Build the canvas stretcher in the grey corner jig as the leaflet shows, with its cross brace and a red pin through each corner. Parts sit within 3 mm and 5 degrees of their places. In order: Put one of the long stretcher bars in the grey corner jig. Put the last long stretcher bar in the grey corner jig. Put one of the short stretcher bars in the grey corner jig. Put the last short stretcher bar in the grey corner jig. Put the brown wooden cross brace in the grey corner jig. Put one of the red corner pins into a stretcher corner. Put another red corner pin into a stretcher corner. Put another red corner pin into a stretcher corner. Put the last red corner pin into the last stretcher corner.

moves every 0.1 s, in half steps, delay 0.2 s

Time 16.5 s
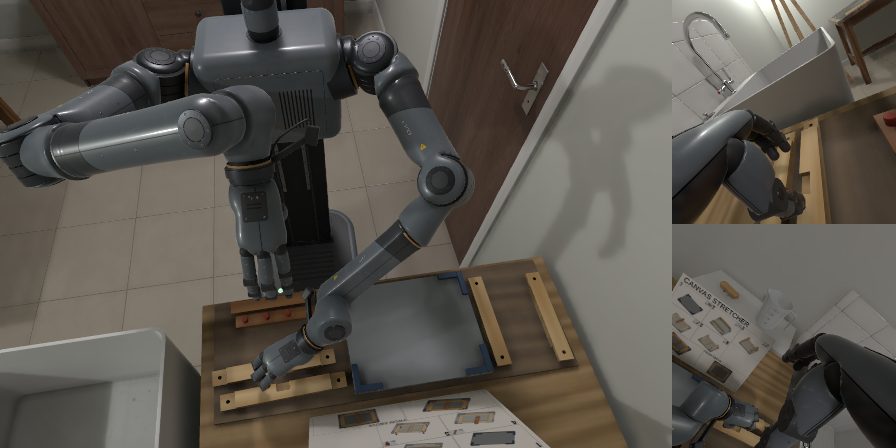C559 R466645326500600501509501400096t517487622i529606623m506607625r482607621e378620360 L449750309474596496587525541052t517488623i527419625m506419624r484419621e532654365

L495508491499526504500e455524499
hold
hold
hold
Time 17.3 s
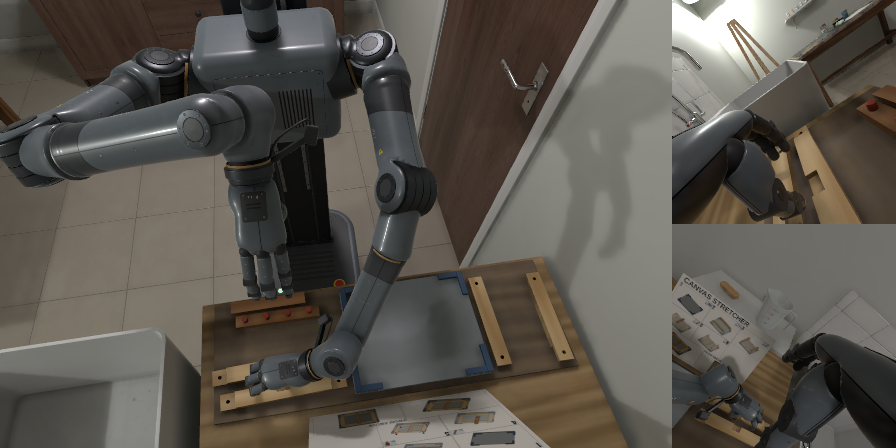C559 R466645326500600501509501400096t517487622i529606623m506607625r482607621e377619360 L448752305470595502594529517052t517488623i527419625m506419624r484419621e520657363

L502530499e497546510
L502528499502500499500e493542511
L500518500
L498510505
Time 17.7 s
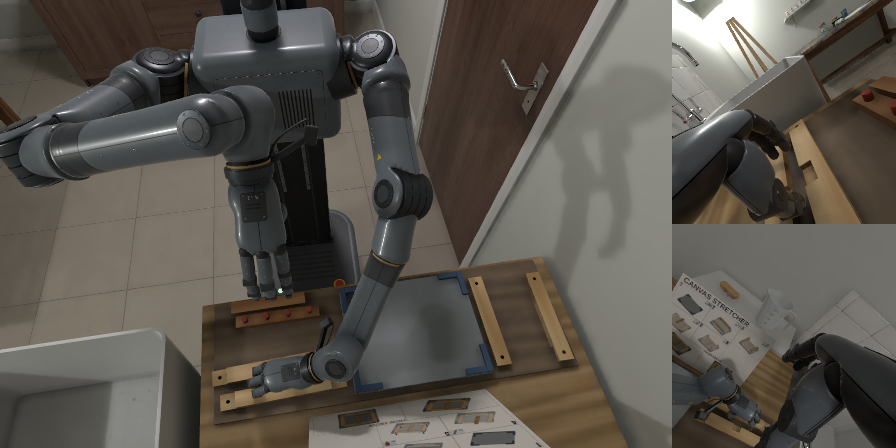C559 R466645326500600501509501400096t517487622i529606623m506607625r482607621e377620360 L449758305470595502594529517054t516488623i527418625m506417624r484418621e519666365

L499502509
L498500518
L496500525
L497500527t501501500
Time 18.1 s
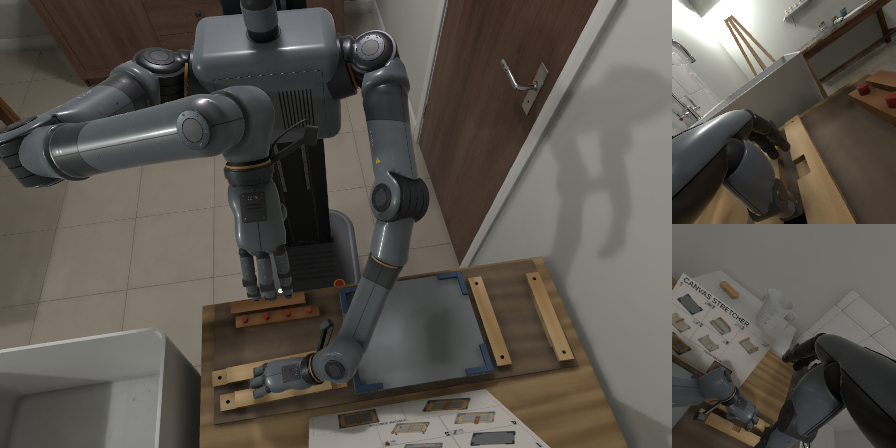C559 R466645326500600501509501400096t517487622i529606623m506607625r482607621e377620360 L448760306470595503594529517054t516488623i527418625m506417624r484418621e520666365

L496500525
L496500518
L496498512
L499494504
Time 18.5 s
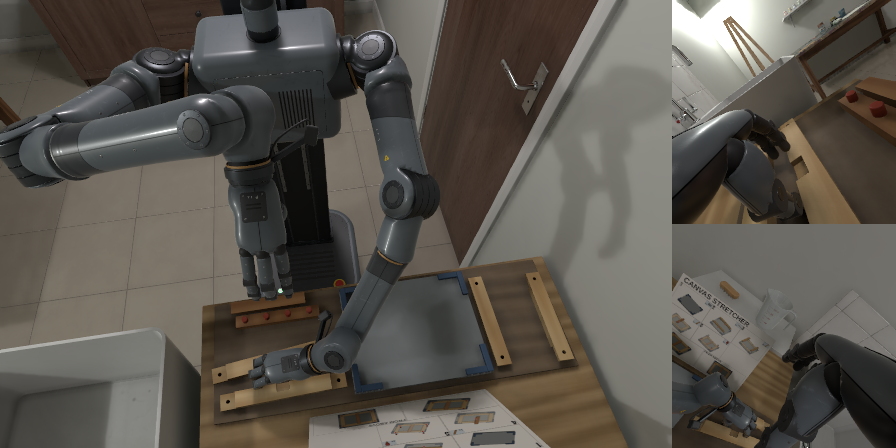C559 R466645326500600501509501400096t517487622i529606623m506607625r482607621e377620360 L448760311470595503594529517055t516489623i527418625m506417624r484418621e524664366

L502488499
L501480497
L499474498
L500472500
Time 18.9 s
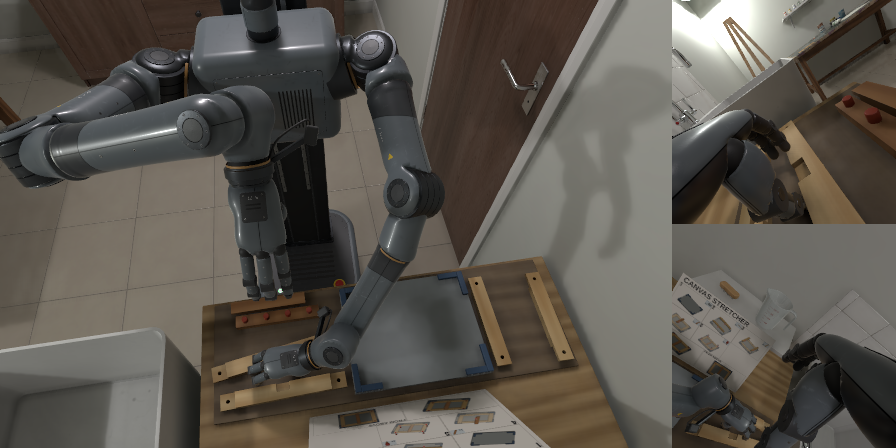C559 R466645326500600501509501400096t517487622i529606623m506607625r482607621e377620360 L447758312470595503594529517055t517489623i527418625m506417624r484418621e526662365

L500472500500498500500
L501482504500490500500
L504490505501480497500
L503494509502462493500
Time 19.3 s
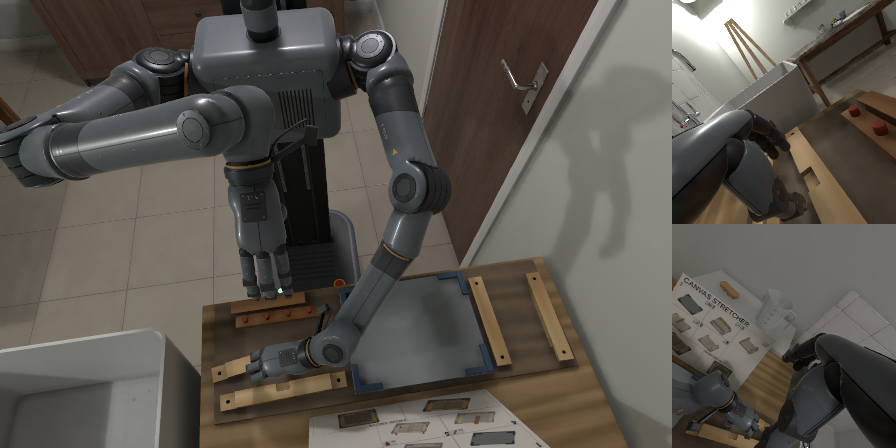C559 R466645326500600501509501400096t517487622i529606623m506607625r482607621e377620360 L447753312470595502594529519055t517489623i527418625m506417624r484418621e529658365

L503494514503446490500
L506494517505438490500
L510494516507436489500
L512496511507434491500
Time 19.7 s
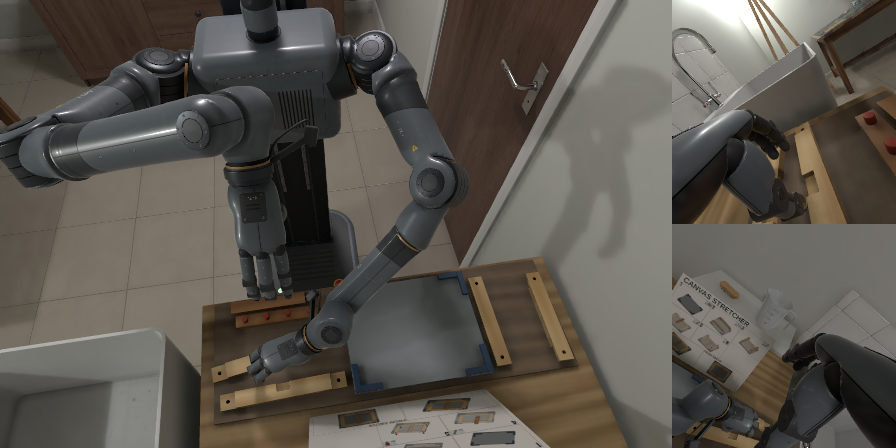C559 R466645326500600501509501400096t517487622i529606623m506607625r482607621e377620360 L448751314476597496585524547055t517489623i527418625m506417624r484418621e544667374

L512498509507432491500
L510500509508432493500e482568540
L506500511511434494500
L504502511511434496500
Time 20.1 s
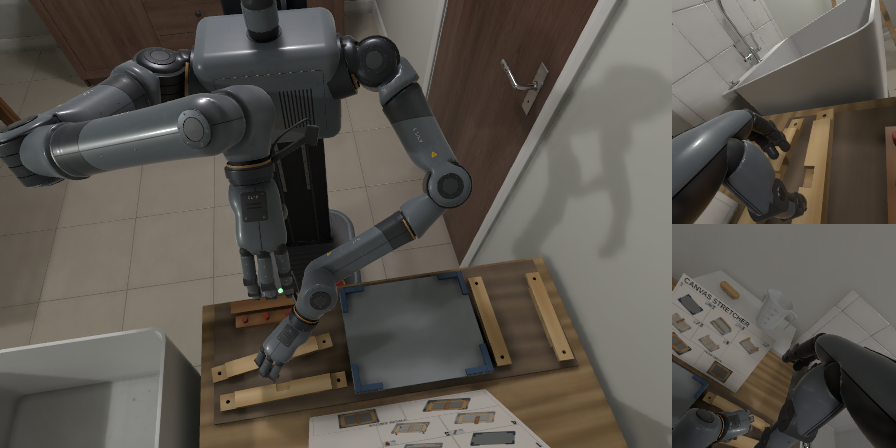C559 R466645326500600501509501400096t517487622i529606623m506607625r482607621e377619360 L450750317485599492553515583055t517489623i527418625m506417624r484418621e545686386

L505504513511434496500
L507506513512438498500
L506506511510444499500e456526503
L503506508506458500500
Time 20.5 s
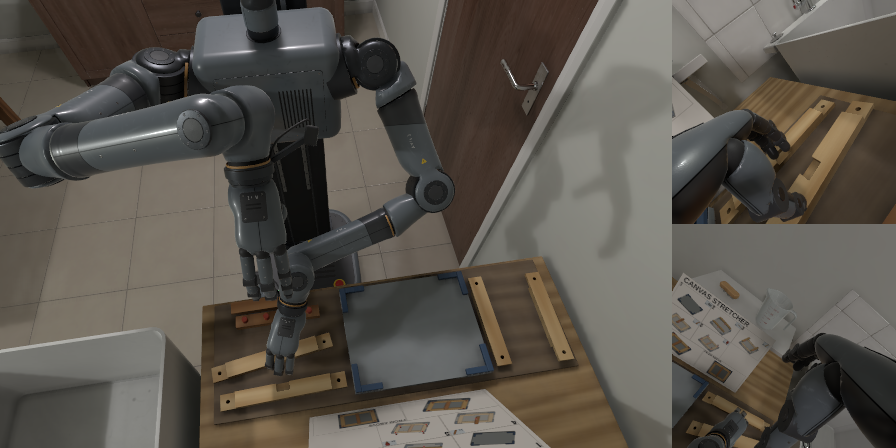C559 R466645326500600501509501400096t517487622i529606623m506607625r482607621e377619360 L452750319491600495508506600055t517489623i527418625m506417624r484418621e537695390

L499506504504474499500
L499506503504488499500
L498502501502496499500
hold
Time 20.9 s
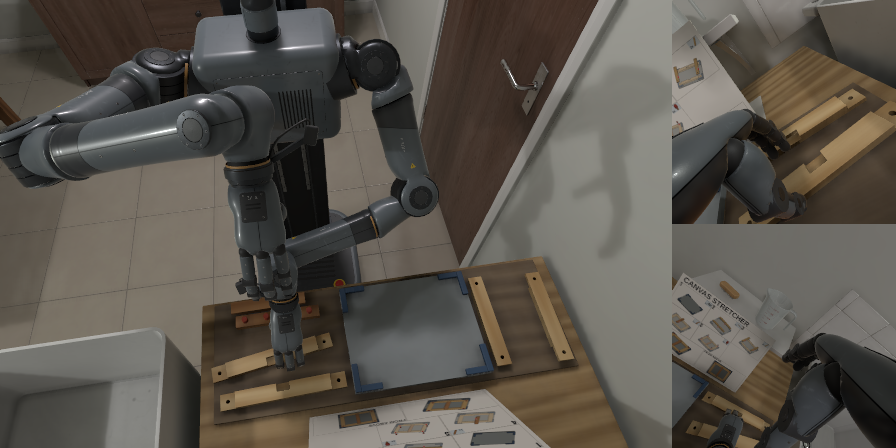C559 R466645326500600501509501400096t517487622i529606623m506607625r482607621e377620360 L453751320493600498481501598055t517489623i527418625m506417624r484418621e532698390

L500500500
L500504500t500497500i500503500m500502500r500503500
L498518501500492500500t500494500i500505500m500505500r500505500
L497532503500486500500r500505500
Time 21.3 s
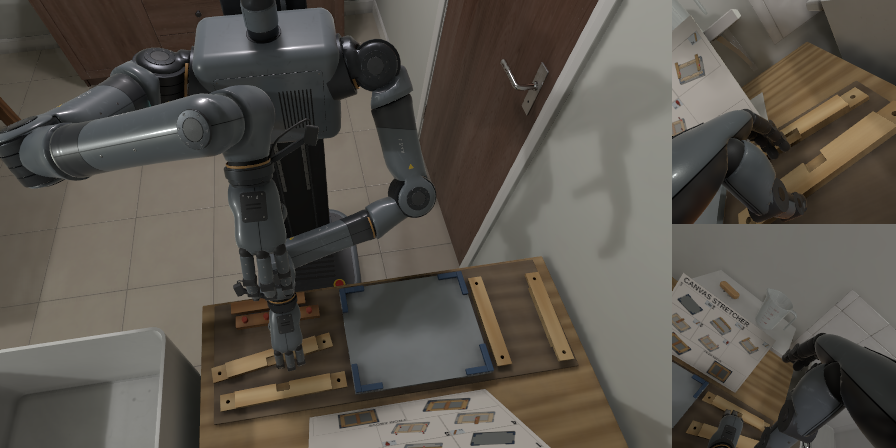C559 R466645326500600501509501400096t517487622i529606623m506607625r482607621e377620360 L453751320493600498480501598054t517489623i527419625m506418624r484418621e531698390

L497538503t500496500i500505500m500504500r500505500
L500536500t500496500i500505500m500505500r500505500
L500528500i499505500r500505500
L500518500t500496500i499505500m500504500r500505500
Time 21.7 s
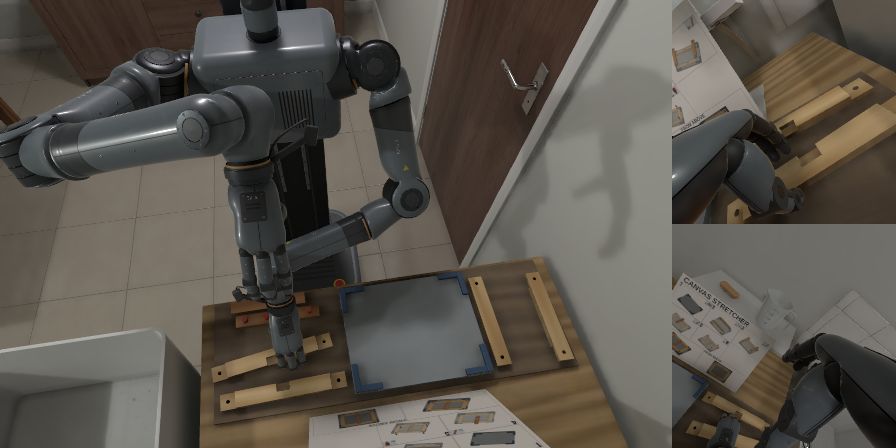C559 R466645326500600501509501400096t517487622i529606623m506607625r482607621e377620360 L452759320493600498474500597042t517483623i526425625m506424624r485425621e528701391

L500508500t500496500i499506500m500504500r500505500
Li499506500m500504500r500505500
Lt500501500i500500499m500504500r500500499
Li500499499m500504500r500499500
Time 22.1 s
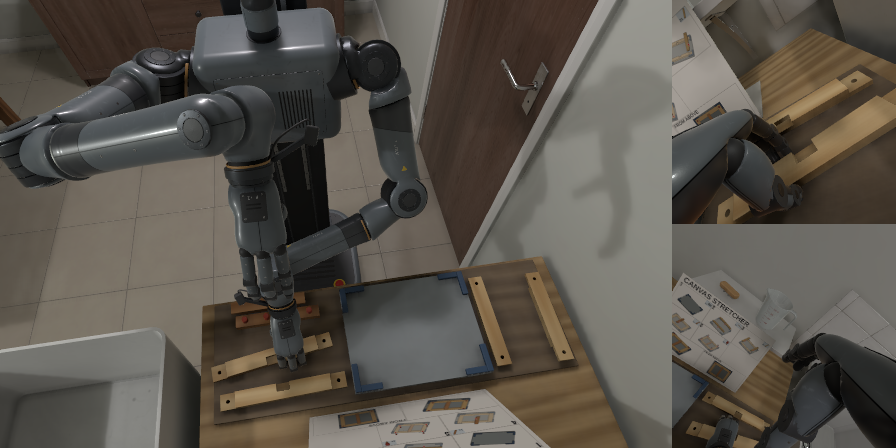C559 R466645326500600501509501400096t517487622i529606623m506607625r482607621e377620360 L452761320493600497474501597034t517480624i526430625m506429624r485430621e527701392

Lt500499500i500502500m500499500r500501500
Lt501484497i499510498m500502499
Lt502470492i499517496m500506498r500504499
L500498500t504462487i498522493m500510497r500506498
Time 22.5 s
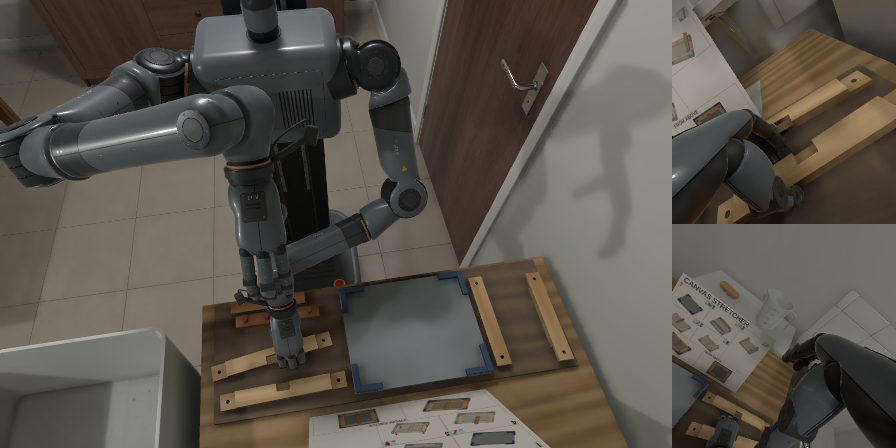C559 R466645326500600501509501400096t517487622i529606623m506607625r482607621e377620360 L452761320493600498474501597033t517480623i525431625m506430624r485430621e527701392

L500488500t504464487
L500472500t504464486i498523492m500511496e508490493
L500446500e511486488
L500428500e512486487
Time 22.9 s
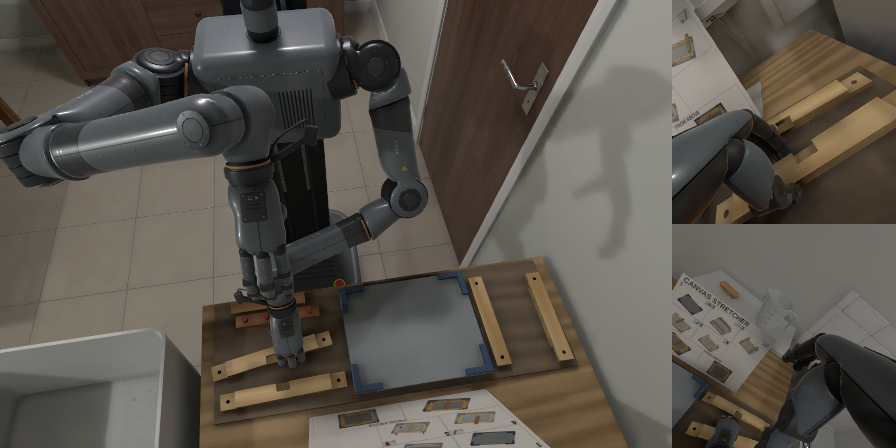C559 R466645326500600501509501400096t517487622i529606623m506607625r482607621e377620360 L452759320493600498474501597030t517478623i525432625m506431624r485431621e528700391

L501450502e507490491
L500480500
hold
hold
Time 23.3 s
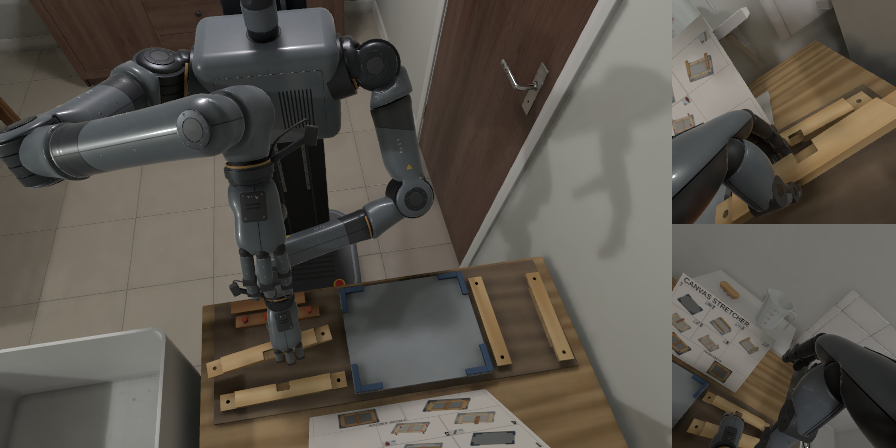C559 R466645326500600501509501400096t517487622i529606623m506607625r482607621e377619360 L452749320493600497474501597030t517478623i525432625m506431624r485431621e530698389

L515488507
L536478517
L565476528498502501500
L587478537500506500500e589488543
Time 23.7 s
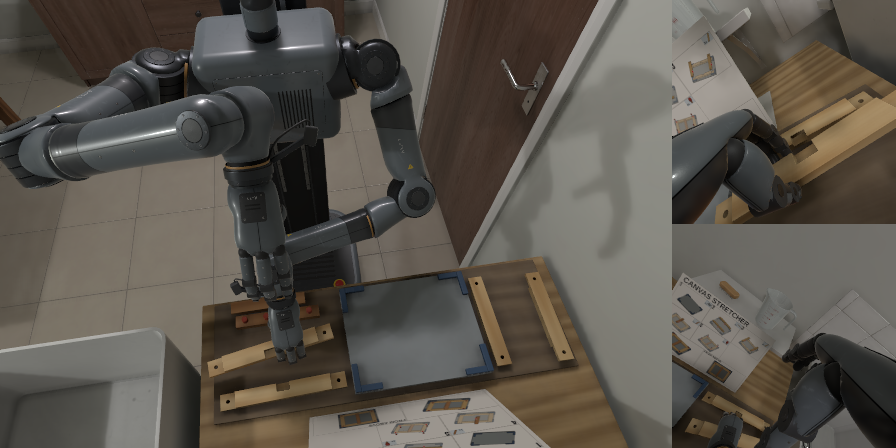C559 R466646326500600501509501400096t517487622i529606623m506607625r482607621e377619360 L456746322493600497474501597030t517478623i525432625m506431624r485431621e533698391

L602482542500506500500e601478551
L605484544501506502500e600470560
L605488546500506500500e597462570
L603492546500506500500e590454574
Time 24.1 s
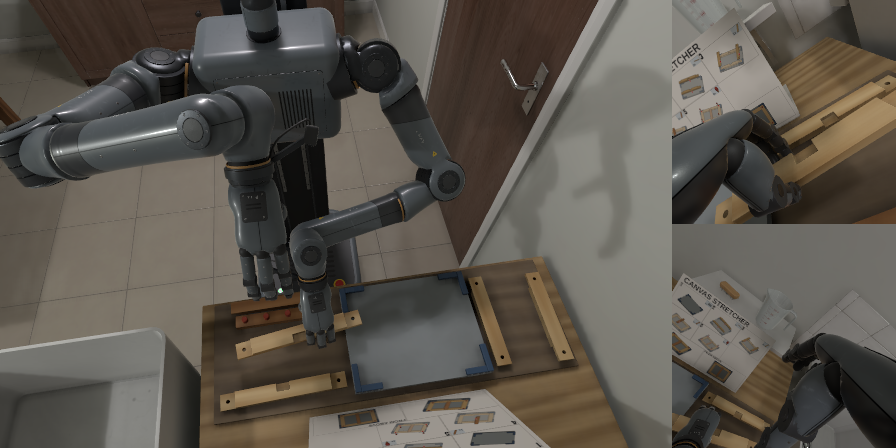C559 R466645326500600501509501400096t517487622i529606623m506607625r482607621e377620360 L476742330492600497478501598030t517478623i525432625m506431624r485431621e554694402

L603498546e582444577
L605500546502504499500e577434579
L605502546502506499500e570420579
L605506546500506500500e559412577
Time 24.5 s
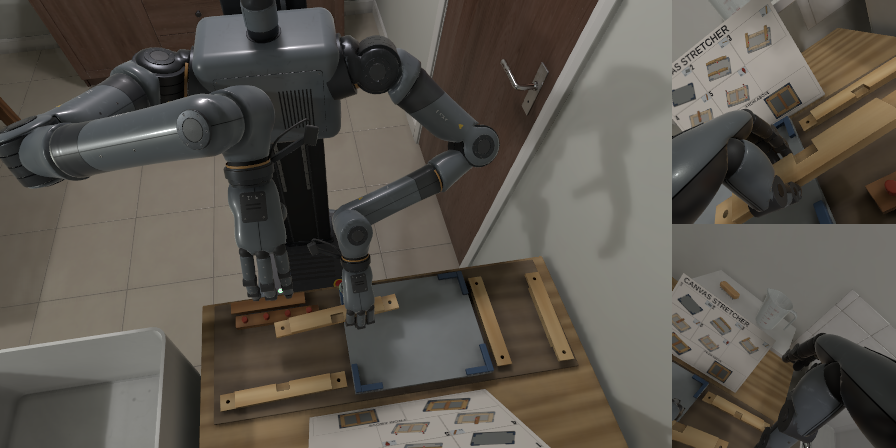C559 R466645326500600501509501400096t517487622i529606623m506607625r482607621e377619360 L499741340492600498482501598030t517478623i525432625m506431624r485431621e572682419

L605510544500506500500e547406573
L605514546500506500500e535398564
L600516543501504502500
L590520538501504502500
